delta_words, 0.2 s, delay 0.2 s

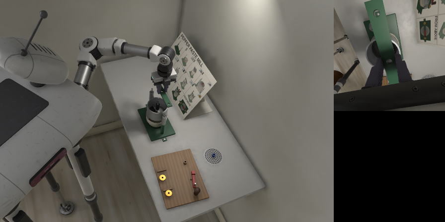R 73 1068 953, -1 100 -1, 92 1 39, 26. Camera 1304, 7 79 61, 100 -9 0

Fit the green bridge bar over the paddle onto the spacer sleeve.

R left 11 down 4 near 20 ccw 1 close 26
